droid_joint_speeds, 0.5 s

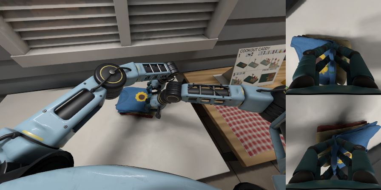R joints 87 34 -104 113 75 -52 -6, 426 8 81, 16 39 -90, -3 92 39, 1, tips 18 -4 130, 19 14 131, -19 12 131, -19 -6 131. L joints 90 -14 -115 43 -91 88 -32, 557 12 81, 13 39 -91, 4 -92 -39, 1, tips 19 5 130, 19 -12 132, -19 -11 131, -19 8 131. Torso joints 686. Base. Head 8 52. Camera 129 9 579, 61 9 -79, 14 -99 0

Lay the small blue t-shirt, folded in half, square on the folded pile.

[-0.03, 0.11, -0.04, 0.02, -0.01, 0.03, -0.11, 1.00, 0.000, 0.000, 0.000, 0.000, 0.000, 0.000, 0.000, 0.000, 0.000, 0.000, 0.000, 0.000, -0.23, -0.31, 0.16, -0.59, -0.23, 0.04, -0.24, 1.00, 0.000, 0.000, 0.000, 0.000, 0.000, 0.000, 0.000, 0.000, 0.000, 0.000, 0.000, 0.000, -0.005, 0.000, 0.000, 0.000, 0.00, 0.00]
